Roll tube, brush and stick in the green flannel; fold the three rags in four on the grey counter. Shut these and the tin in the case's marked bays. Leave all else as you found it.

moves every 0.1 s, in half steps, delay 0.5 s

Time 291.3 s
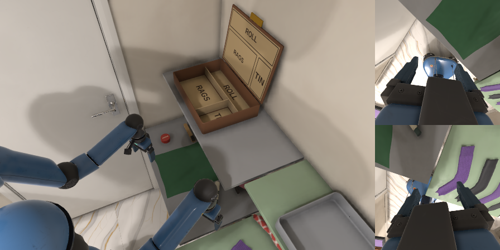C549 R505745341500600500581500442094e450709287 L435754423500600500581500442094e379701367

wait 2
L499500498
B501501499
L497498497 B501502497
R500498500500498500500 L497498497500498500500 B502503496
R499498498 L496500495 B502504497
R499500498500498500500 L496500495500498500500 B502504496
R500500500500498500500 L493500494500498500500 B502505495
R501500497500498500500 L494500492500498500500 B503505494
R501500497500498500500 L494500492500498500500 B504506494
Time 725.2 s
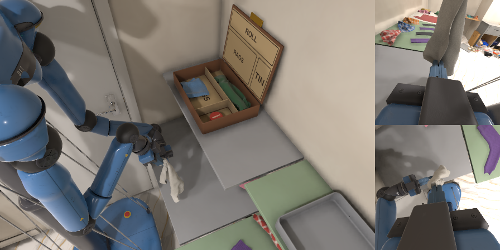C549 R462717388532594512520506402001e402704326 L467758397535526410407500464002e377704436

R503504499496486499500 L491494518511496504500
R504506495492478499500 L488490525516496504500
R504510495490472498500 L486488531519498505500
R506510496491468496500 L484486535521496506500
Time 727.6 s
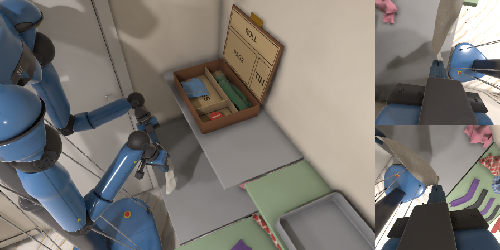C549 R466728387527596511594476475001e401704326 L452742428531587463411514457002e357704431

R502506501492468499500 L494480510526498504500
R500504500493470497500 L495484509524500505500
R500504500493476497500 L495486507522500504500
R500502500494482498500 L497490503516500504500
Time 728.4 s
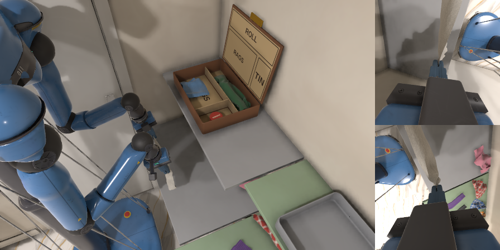C549 R467732387524596510593474524001e402704327 L449734434526597501410524463002e359704434

hold
hold
hold
hold
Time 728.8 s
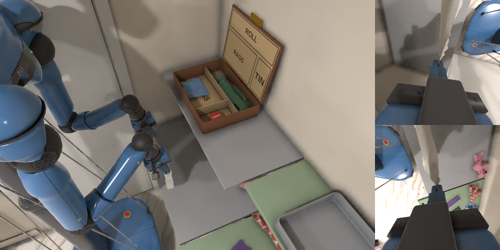C549 R467732387524597509590474534001e402704327 L448732435524597509410526465002e360704435

hold
hold
hold
hold
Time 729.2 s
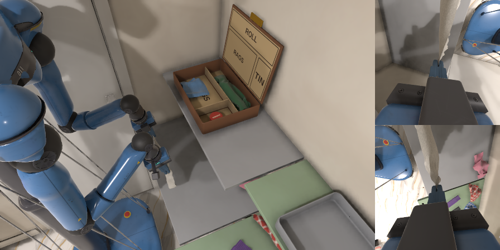C549 R467732387524597509590474534001e402704327 L448732435524597509410526465002e360704435

hold
hold
hold
R497502497 L496502500
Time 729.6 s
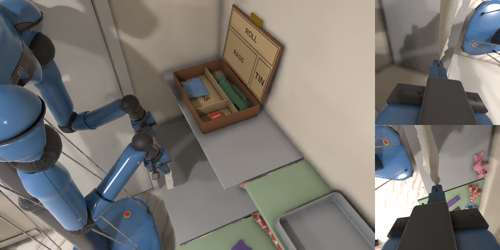C549 R467732387524597509590474534001e402704327 L448732435524597509410526465002e360704435

R492506493 L491506501
R488510491 L487508499
R487510489499498502500 L483510500
R487510489 L483512500502500501500
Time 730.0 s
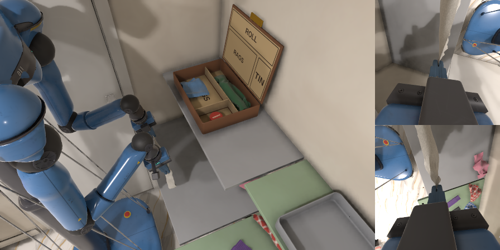C549 R467732387524597509590474534001e402704327 L448732435524597509410526465002e360704435

R489510489500500500500 L487510499
R493508491 L489508500
R496506494 L491504501
L495502502
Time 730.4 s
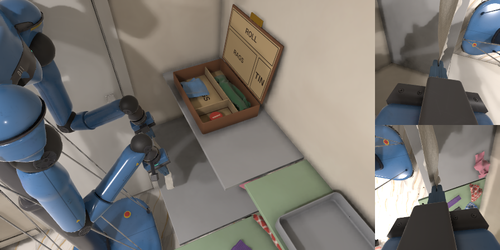C549 R466733386524597509590474534001e400704325 L447733435524597509410526465002e358704435

hold
hold
hold
hold
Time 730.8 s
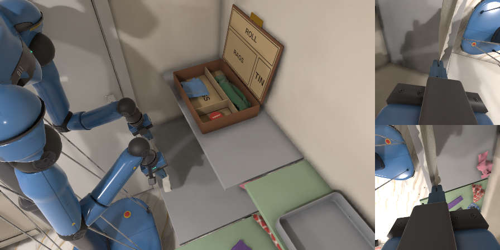C549 R463735384523597510590474535001e397704323 L444735434524597509410526465002e354704436

hold
hold
hold
hold
